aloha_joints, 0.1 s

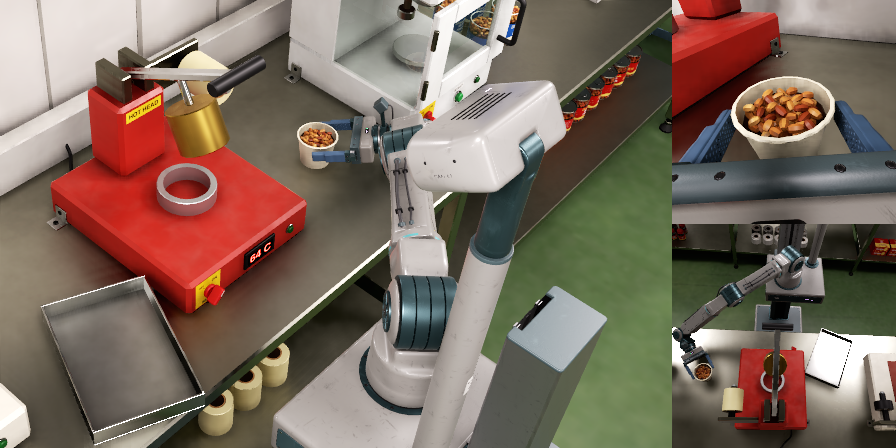R joints 47 85 -22 47 100 91 51, 616 -435 55, 81 54 -23, 56 -83 -1, 96. Torso joints 613. Camera -398 957 1500, 40 -59 -70, -76 -64 10
[0.828, 1.489, -0.380, 0.822, 1.752, 1.581, 0.885, 0.87, 0.613]

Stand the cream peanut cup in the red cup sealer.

[0.818, 1.491, -0.373, 0.818, 1.755, 1.566, 0.888, 0.87, 0.613]
